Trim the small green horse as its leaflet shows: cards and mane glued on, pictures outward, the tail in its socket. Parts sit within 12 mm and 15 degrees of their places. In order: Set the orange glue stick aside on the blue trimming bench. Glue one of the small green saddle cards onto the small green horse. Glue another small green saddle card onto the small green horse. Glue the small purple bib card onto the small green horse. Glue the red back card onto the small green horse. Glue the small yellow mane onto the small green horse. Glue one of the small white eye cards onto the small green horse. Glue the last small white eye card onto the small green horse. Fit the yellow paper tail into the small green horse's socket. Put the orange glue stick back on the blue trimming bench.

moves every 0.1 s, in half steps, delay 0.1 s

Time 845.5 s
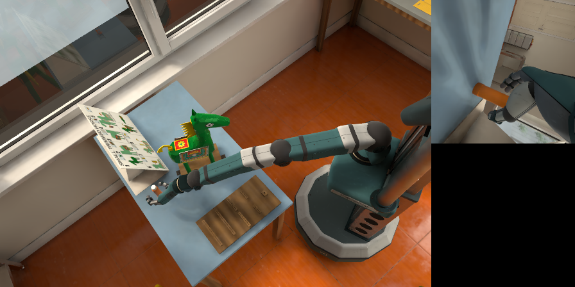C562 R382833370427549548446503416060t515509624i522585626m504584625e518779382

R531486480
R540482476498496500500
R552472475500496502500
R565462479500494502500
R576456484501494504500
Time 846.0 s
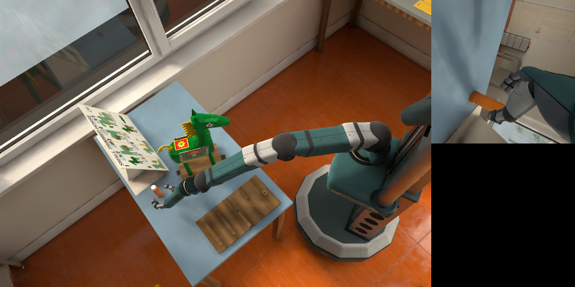C562 R391829364425548545449501414060t515509624i522585626m504584625e521760380

R581456488501494506500
R584458491501496504500
R584460493502496502500
R584462491502494502500
R584464491500496502500
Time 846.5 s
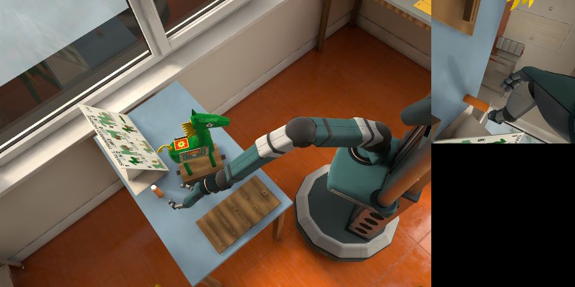C562 R414817360421544542453500412060t515509624i522585626m504584625e533734379

R584464493500496500500
R586464493500496500500
R586466491500494500500
R586468491502494500500
R586468491502494500500
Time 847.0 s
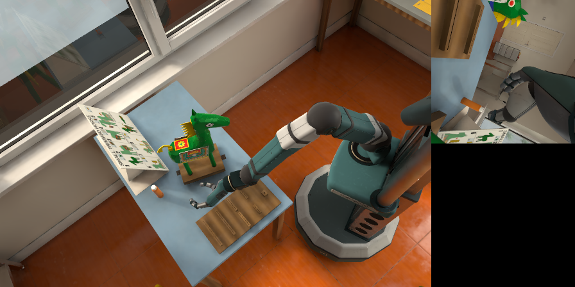C562 R435808357418543538457499410060t515509624i522585626m504584625e549717379

R586468491500494498500
R580472490500494498500
R574476491500494500500
R560480492500494500500
R544484495
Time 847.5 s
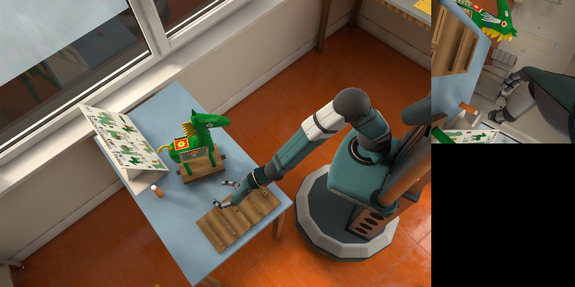C562 R460800353416543533463500407060t515509624i522585626m504584625e566705381

R524492497
hold
hold
hold
R500500500500500500500
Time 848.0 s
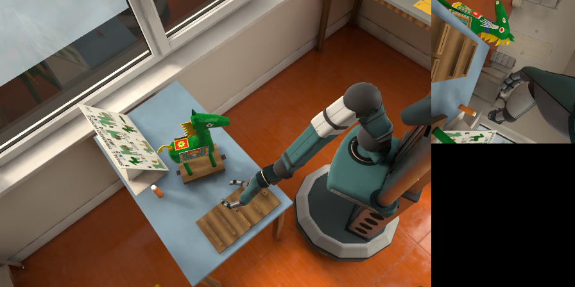C562 R466798352415543531465500406060t515509624i522585626m504584625e571703382

hold
hold
hold
hold
hold
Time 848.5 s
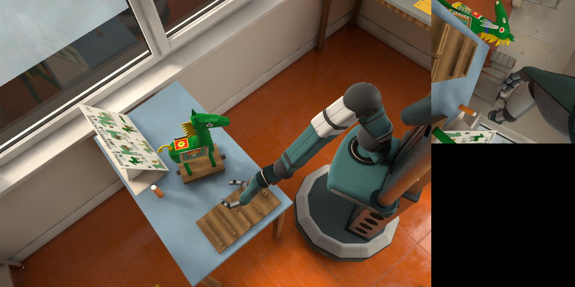C562 R466798352415543531465500406060t515509624i522585626m504584625e571703382

hold
hold
hold
hold
hold
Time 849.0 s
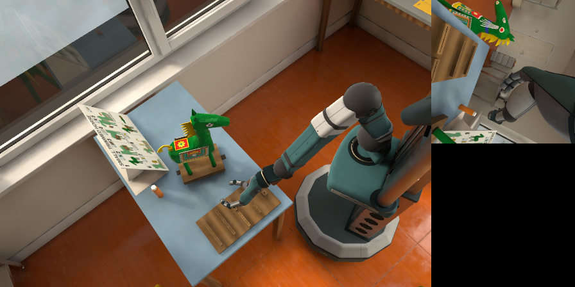C562 R466798352415543531465500406060t515509624i522585626m504584625e571703382

done
